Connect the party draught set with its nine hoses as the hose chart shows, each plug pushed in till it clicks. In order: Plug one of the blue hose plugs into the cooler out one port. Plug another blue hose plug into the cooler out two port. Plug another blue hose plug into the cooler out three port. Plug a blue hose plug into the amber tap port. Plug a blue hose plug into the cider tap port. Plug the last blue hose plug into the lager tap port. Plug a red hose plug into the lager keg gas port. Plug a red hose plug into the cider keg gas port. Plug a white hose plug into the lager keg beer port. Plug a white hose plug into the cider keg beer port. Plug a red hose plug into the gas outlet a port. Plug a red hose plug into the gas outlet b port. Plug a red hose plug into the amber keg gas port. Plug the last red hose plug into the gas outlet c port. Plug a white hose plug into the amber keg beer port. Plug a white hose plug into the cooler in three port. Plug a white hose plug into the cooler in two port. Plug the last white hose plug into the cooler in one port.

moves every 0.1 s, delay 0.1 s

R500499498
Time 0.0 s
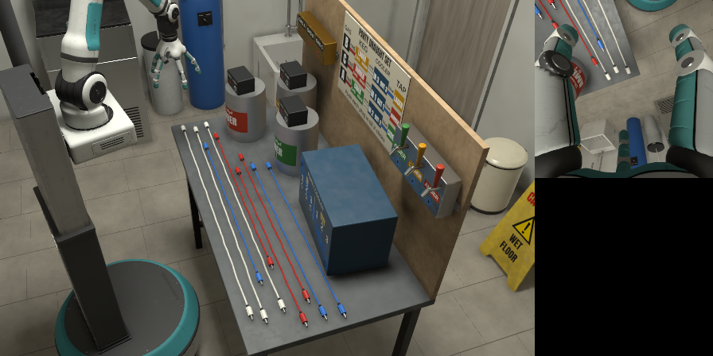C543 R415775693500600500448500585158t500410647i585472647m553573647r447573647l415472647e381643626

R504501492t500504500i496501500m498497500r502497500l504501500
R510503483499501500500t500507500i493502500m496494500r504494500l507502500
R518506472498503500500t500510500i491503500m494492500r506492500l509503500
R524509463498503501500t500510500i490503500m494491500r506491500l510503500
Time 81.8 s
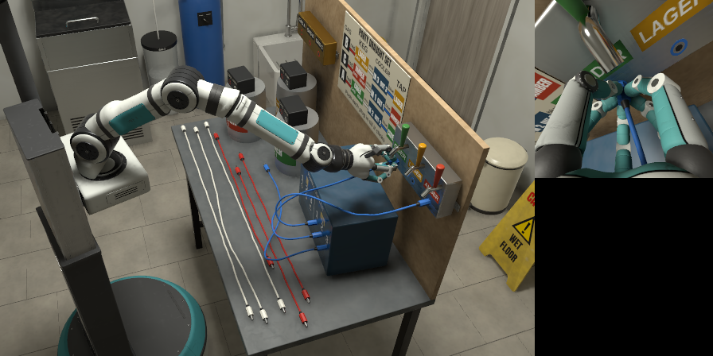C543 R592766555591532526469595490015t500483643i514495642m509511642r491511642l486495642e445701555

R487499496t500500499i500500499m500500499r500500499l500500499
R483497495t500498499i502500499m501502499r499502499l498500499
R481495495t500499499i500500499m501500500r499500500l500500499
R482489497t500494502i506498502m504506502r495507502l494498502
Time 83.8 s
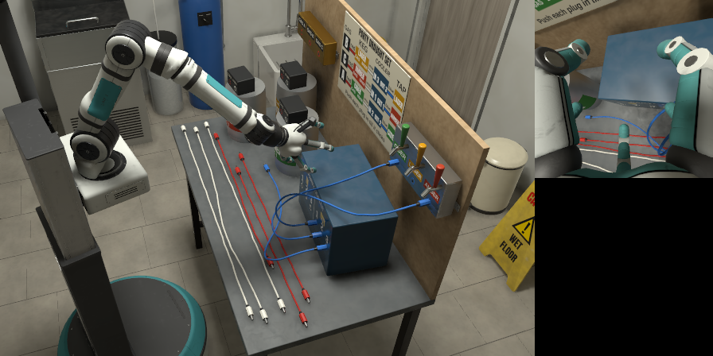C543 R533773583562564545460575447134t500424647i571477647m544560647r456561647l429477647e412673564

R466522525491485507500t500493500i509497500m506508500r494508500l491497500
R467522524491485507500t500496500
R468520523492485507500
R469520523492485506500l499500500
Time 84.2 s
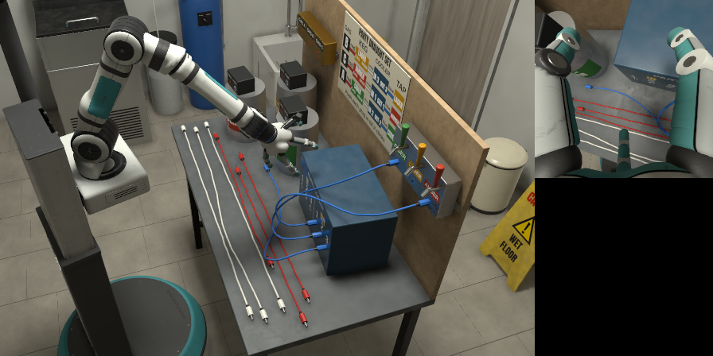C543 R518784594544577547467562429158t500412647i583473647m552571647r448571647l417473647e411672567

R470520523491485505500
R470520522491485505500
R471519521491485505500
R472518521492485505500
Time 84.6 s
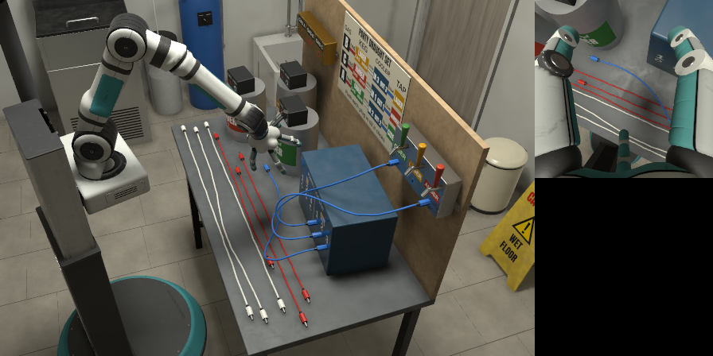C543 R504793604527586544480550415158t500411647i584473647m552572647r448572647l416473647e411672571

R473518521492484505500
R474519521492484504500
R475519521492484504500
R476520521492484504500
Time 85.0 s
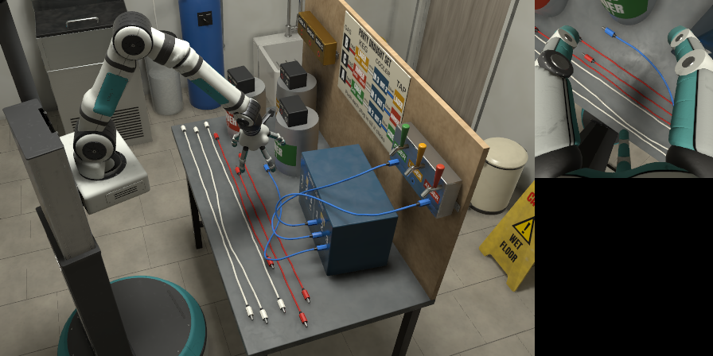C543 R492802614511592537498537407158t500411647i584473647m552572647r448572647l416473647e413673576

R478520522492484503500
R481521523492484502500
R485522523492484502500
R493526525492484501500
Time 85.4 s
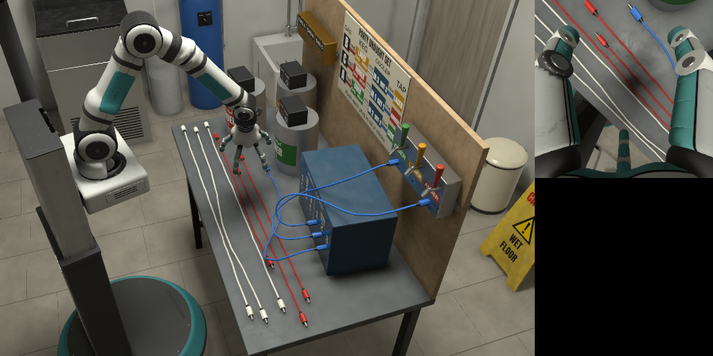C543 R482812624499597526520525405158t500411647i584473647m552572647r448572647l416473647e417677584

R504529526493485500500
R513530524493486499500
R518530520493488498500
R519531516494490497500
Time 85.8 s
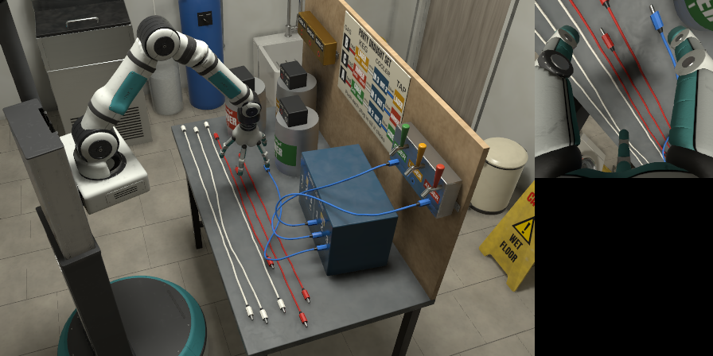C543 R483824634493599513542514410158t500411647i584473647m552572647r448572647l416473647e427686595

R517531511495491497500
R512529507496492498500
R507527504496494499500
R503524502496495500500
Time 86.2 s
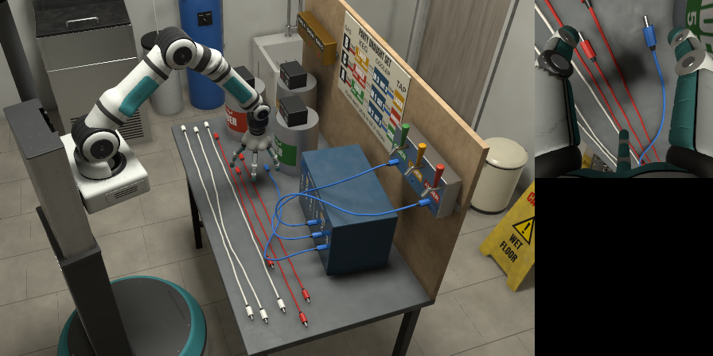C543 R491838640495600503555505416158t500411647i584473647m552572647r448572647l416473647e435699604

R501519500497496500500
R500510499
hold
hold
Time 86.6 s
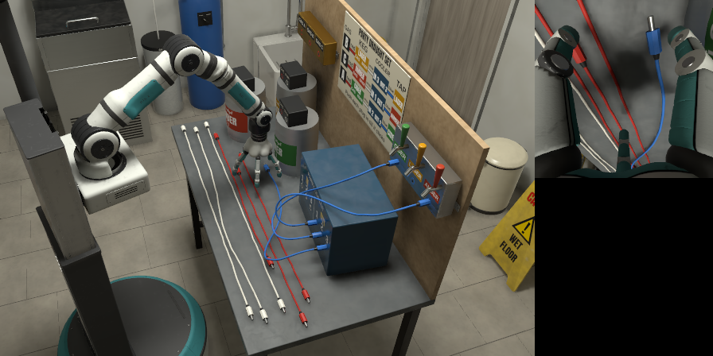C543 R492847641495600498559502419158t500411647i584473647m552572647r448572647l416473647e439706608

hold
hold
R500508498
R501517498500501500500
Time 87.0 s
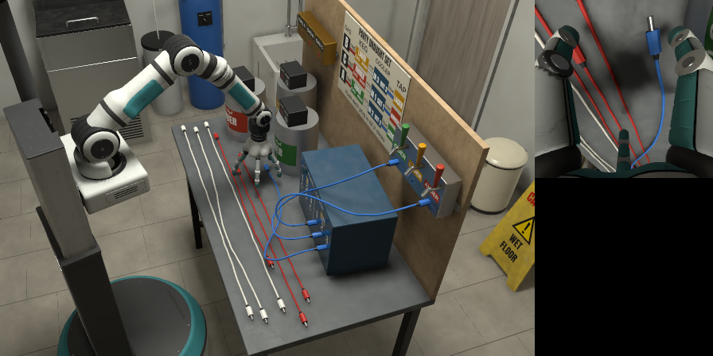C543 R492847641495600498559502419158t500411647i584473647m552572647r448572647l416473647e439706608

R501519498
R500515499
R499511499
R499508499t500501500i499501500r500499500l502501500
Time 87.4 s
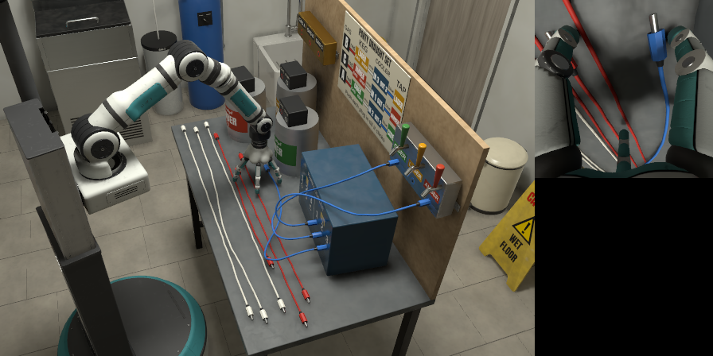C543 R492855640495600498559502419158t500411647i584473647m552572647r448572647l416473647e441711609

R498505498t500505500i496502500m498497500r502496500l505502500
R496501498t500508500i493503500m496494500r504494500l508503500
R493499497t500510500i491503500m494491500r506492500l509503500
R491499496t500509499i490503499m494492499r506492499l510503499
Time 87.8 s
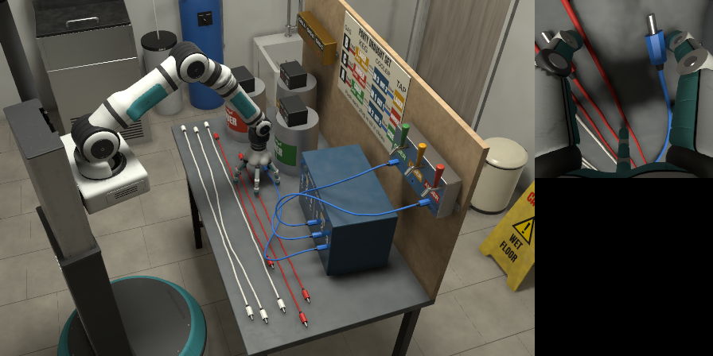C543 R491857640495600498559502419149t500418647i578475647m549567647r451567647l423475647e442713609

R489499495t500507499i490503499m494492499r506492499l510503499
R488499495t500506500i490503500m494492500r506492500l511503500
R488499495t500506500i490503500m494492500r506492500l511503500
R490499496t500506500i489503500m493491500r507491500l511504500
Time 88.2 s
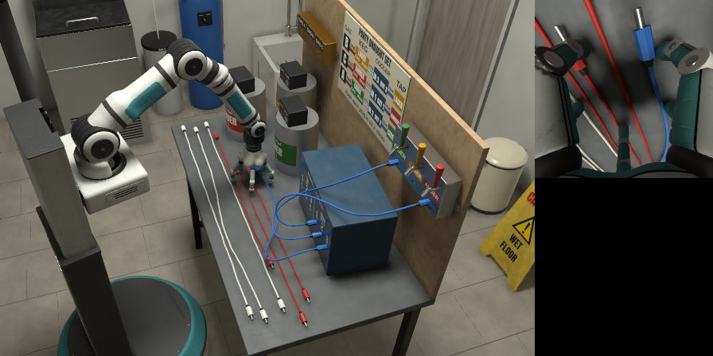C543 R486857638495600498559502419127t500427647i566479647m542557647r458557647l435479646e440710609

R493499497t500507500i489503500m493491500r507491500l511504500
R495498498t500508500i489504500m493491500r507491500l511504500
R497494498t500509500i489504500m493491500r507491500l511504500
R499488499t500509500i489504500m493490500r507490500l512504500
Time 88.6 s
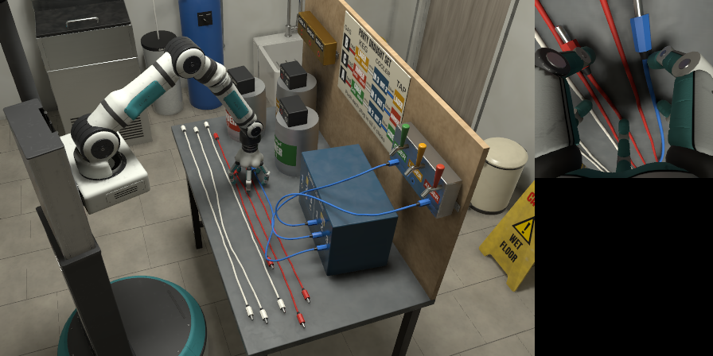C543 R483857637495600498559502419103t500436647i554483647m534547647r466546647l448483646e439709609

R499482499t500509500i489504500m493490500r507490500l511503500
R499481499t500509500i489504500m493490500r507490500l511503500
R501487501500501500500t500509500i488504500m493490500r507490500l511503500
R502495503500502500500t500510500i488503500m493490500r507490500l511504500
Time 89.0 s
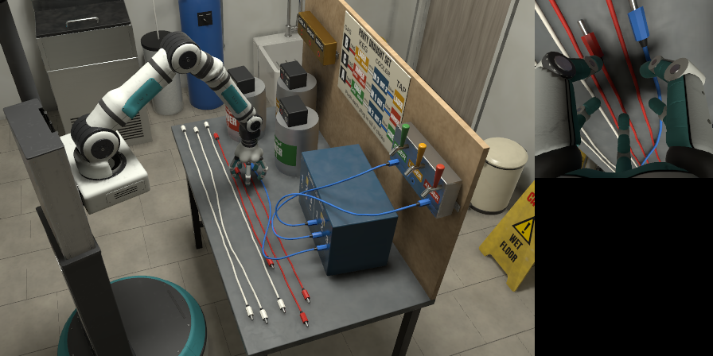C543 R483850637495600498558502419078t500447647i541487647m526536647r474535647l461487646e437704608

R502498504501503500500t500511500i488503500m493490500r507490500l510503500
R501498504501503500500t500511500i495501500m497495500r503495500l504502500
R501498503501503499500t500511500i495502500m497495500r503495500l504501500
R502498503501503499500t500511500m498497500
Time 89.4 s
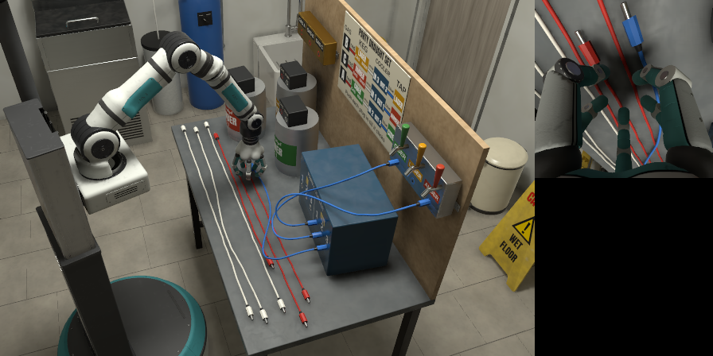C543 R484849640495600499555502416054t500460647i530490647m519526647r481526647l470490646e437704608

R502498503501503500500t500503499i494502498m496494498r504495498l506502498
R502499503501503500500t500512495i481506491m487483491r512484491l519506491
R502499504501503500500t500502500i499500500m499500500r501500500l500500501
R501498504500503500500t500502500i499500500m499499500r501499500l500500501
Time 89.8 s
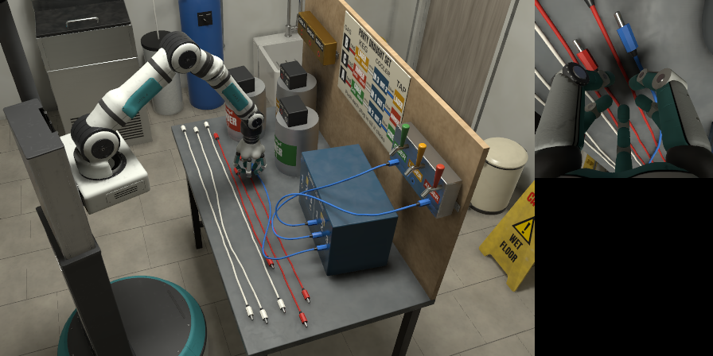C543 R485849641496600501551503414030t500471644i519494643m512516643r488516643l481494643e437704608

R501498503500503500500t500507498i493502497m496494497r504494497l507502497
R501498503501503500500t500499501i506498502m504505502r496505502l495498502
R502498503501503500500t500499501l494498502
R502498503501503499500t500496503
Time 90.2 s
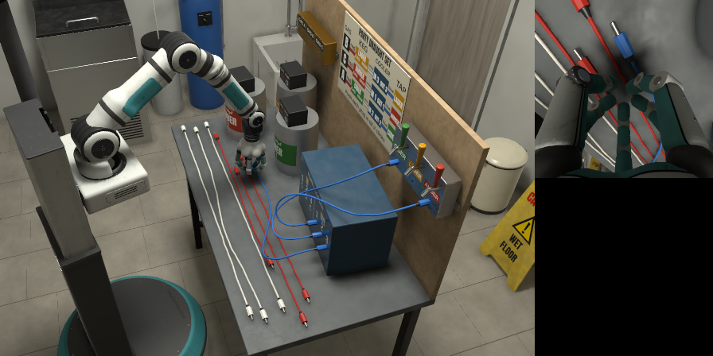C543 R486848644496600502547504412030t500474645i520493644m512517644r487517644l480493644e437704609

R501499504501503499500
R501499504501503500500
R502498503501503500500
R502498503501503500500
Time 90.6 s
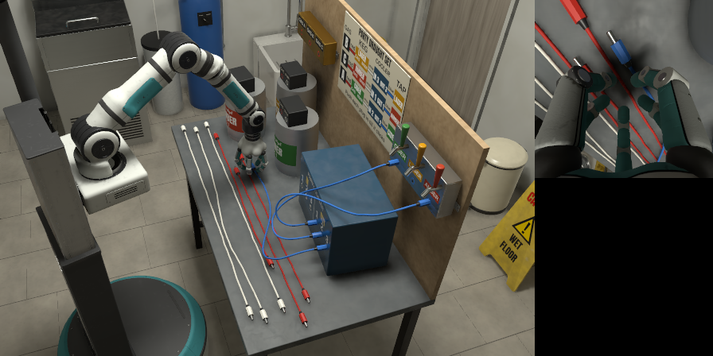C543 R487848646496600503543504410042t500471647i527491646m517523647r483523646l473491646e436705609

R502498504501502500500
R501498504501502500500
R501498503501503500500
R502498503501503499500
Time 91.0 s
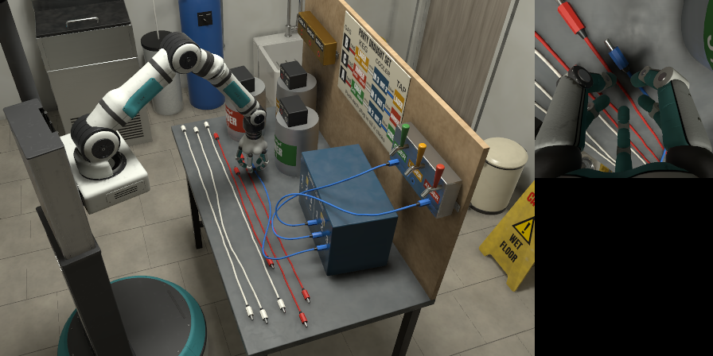C543 R488848648496600504539505408042t500471647i527491646m517523647r483523647l473491646e437705610

R502498503501503499500
R502498504501503500500
R501498504500503500500
R501498503500503500500
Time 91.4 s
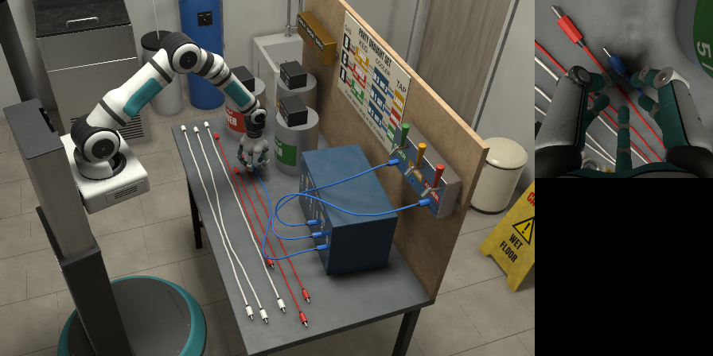C543 R489847650497600505535506406042t500471647i527491646m517523647r483523647l473491646e437706610

R501498503501503500500
R502498503501503500500
hold
hold
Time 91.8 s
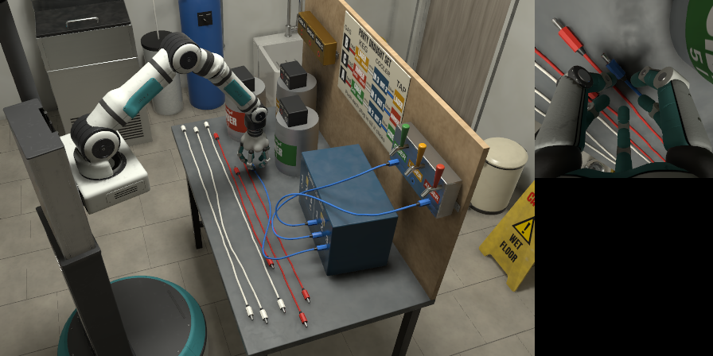C543 R490847652497600506531507405042t500471647i527491646m517523647r483523647l473491646e436706611

hold
R497499505501498499500
R495499511501496499500
R495499513500496500500
R495499511500497500500
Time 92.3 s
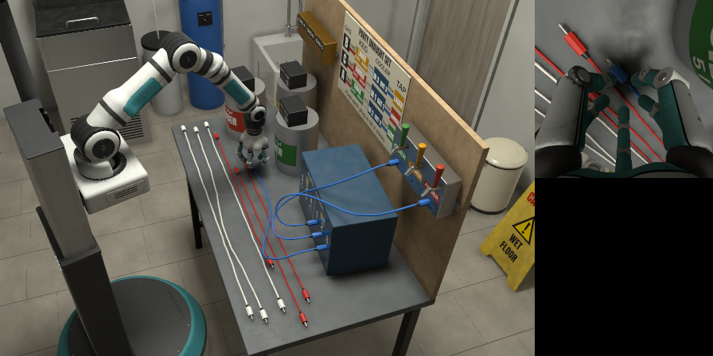C543 R488847654498600507534507406042t500471647i527491646m517523647r483523647l473491646e436706612

R497499506
hold
hold
hold
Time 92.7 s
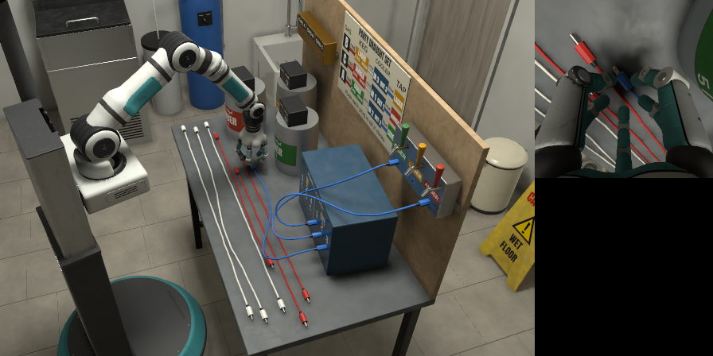C543 R487847658498600506536507407042t500471647i527491646m517523647r483523647l473491646e435707614

hold
R499511499
R499523499501500501500
R499523499
R500515499t500502500i499501500m499499500r501499500l501501500
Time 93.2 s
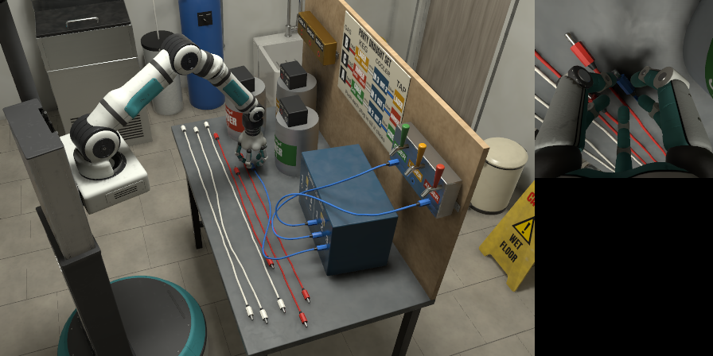C543 R487852658497600507536507407042t500471647i527491646m517523647r483523647l473491646e437711615

R499510500t500506500i496502500m497496500r503496500l504502500
R499507501t500505500
R499504501501501500500t500500499i496501500l504501500
R499501499503501501500t500502499i498500499m499498499
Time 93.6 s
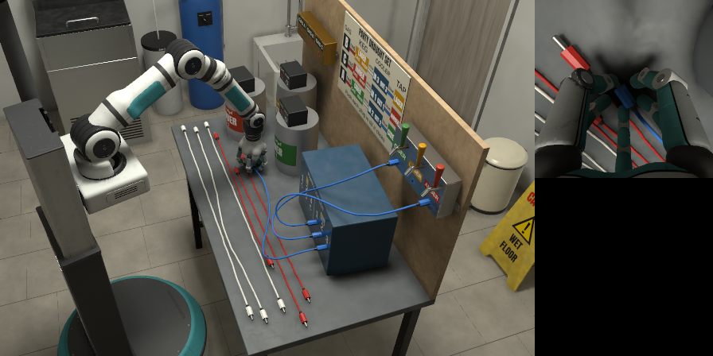C543 R487857658497600507536508407035t500475647i525492646m515521647r485521647l475493646e438714616

R499499497509502503500r501499499
R500498496515503505500l500499500
R500497495517503506500
R500496495518503506500t500501500
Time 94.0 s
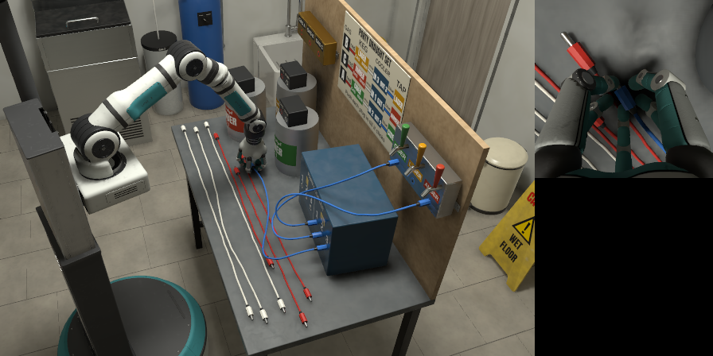C543 R487857658493598520532521408032t500476646i523492645m515519646r486519646l478493646e441714612

R500496495518502505500
R501496495518500505500m499500500
R501496495518500505500
R502496495518500505500
